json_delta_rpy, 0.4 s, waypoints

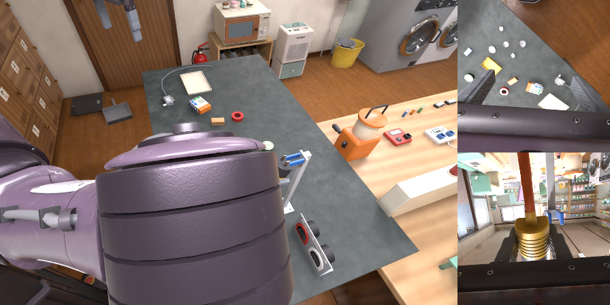R 444 -438 307, 78 -60 -20, 61 79 0, 39. L 478 83 492, 0 0 -100, 0 100 0, 110. Base. Camera 112 -508 771, 53 34 -78, 57 -82 3

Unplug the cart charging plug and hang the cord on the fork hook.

{"right": {"position": {"x": 4.9, "y": 6.0, "z": 24.2}, "rotation": {"roll": -3.9, "pitch": -5.1, "yaw": 0.1}, "grip": 0.27}, "left": {"position": {"x": -0.7, "y": -0.8, "z": 0.3}, "rotation": {"roll": 0.0, "pitch": -0.1, "yaw": 0.0}}, "base": {"forward": 0.0, "left": 0.1, "turn_left": 0.0}}
